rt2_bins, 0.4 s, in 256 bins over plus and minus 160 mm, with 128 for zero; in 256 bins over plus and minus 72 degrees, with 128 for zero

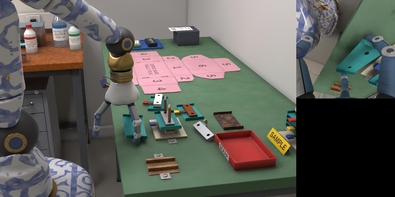R 323 130 868, -1 -1 -100, 100 0 -1, 114, tips 0 -77 147, 51 26 148, -55 27 148. Base. Camera 253 -830 1362, 13 91 -38, 99 -15 -2

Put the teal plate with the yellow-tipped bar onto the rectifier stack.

0 128 128 128 128 128 128 25 128 128 128 149 135 128 108 134 128 128 128 128
